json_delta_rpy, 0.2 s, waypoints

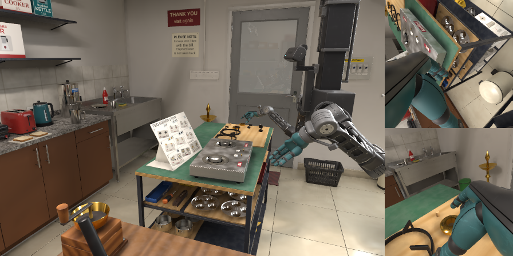R 436 -655 970, 72 18 -67, 37 -92 16, 63, tips 15 -7 124, 15 100 126, 6 43 75, -10 40 66. L 346 642 1105, 71 29 -64, -3 92 38, 96, tips 15 12 123, 21 -106 124, 4 -106 125, -13 -107 122. Base. Camera 521 1617 1496, 16 -95 -26, -99 -16 0

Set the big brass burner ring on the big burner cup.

{"right": {"position": {"x": -8.9, "y": -50.0, "z": -12.0}, "rotation": {"roll": 4.8, "pitch": 0.7, "yaw": -5.7}, "thumb": {"thumb_x": 0.0, "thumb_y": 0.1, "thumb_z": 0.0}, "index": {"index_x": -0.2, "index_y": 0.2, "index_z": 0.0}, "middle": {"middle_x": 0.0, "middle_y": 0.0, "middle_z": -0.1}, "ring": {"ring_x": 0.0, "ring_y": 0.3, "ring_z": -0.4}}, "left": {"position": {"x": 0.1, "y": -0.2, "z": 0.3}}, "base": {"forward": 0.0, "left": 0.1, "turn_left": 0.0}}
